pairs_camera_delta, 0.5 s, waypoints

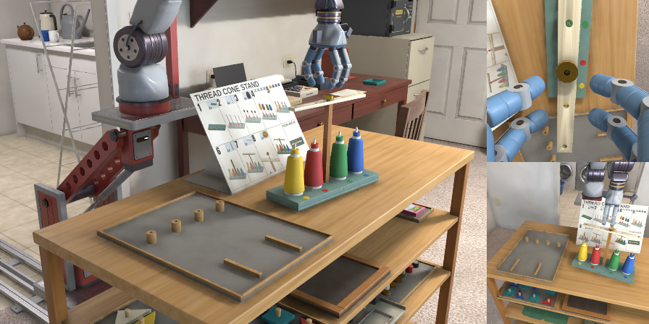R 215 -210 1412, 0 95 32, 69 23 -69, 40, tips 18 -28 146, 18 28 146, -18 28 147, -18 -28 147. Base. Camera 564, 0 -95 -32

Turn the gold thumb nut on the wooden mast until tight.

position x=-50 y=-49 z=+11 rotation rx=+0.1 ry=+0.0 rz=+0.1 thumb thumb_x=+0 thumb_y=+0 thumb_z=+0 index index_x=+0 index_y=+1 index_z=+0 middle middle_x=+0 middle_y=+0 middle_z=+0 ring ring_x=+0 ring_y=+0 ring_z=+0 | base forward=+0 left=+0 turn_left=+0.0
